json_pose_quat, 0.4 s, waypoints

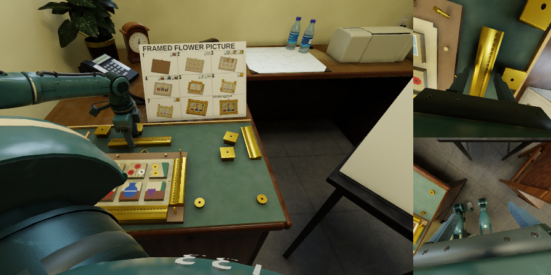R 373 -185 1047, 0 0 -100, 0 -100 0, 110. L 348 571 790, -1 0 -100, 76 65 -1, 54. Base. Head 37 43. Camera 95 50 1273, 58 44 -68, 61 -80 0
{"right": {"position": [0.373, -0.185, 1.047], "rotation": [0.000, -1.000, 0.000, 0.000], "gripper": 0.110}, "left": {"position": [0.348, 0.571, 0.790], "rotation": [0.003, -0.418, -0.909, 0.003], "gripper": 0.054}, "base": [0.000, 0.000, 0.000], "head": [0.650, 0.750]}

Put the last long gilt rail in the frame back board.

{"left": {"position": [0.349, 0.571, 0.778], "rotation": [0.003, -0.415, -0.910, 0.000]}, "head": [0.648, 0.750]}
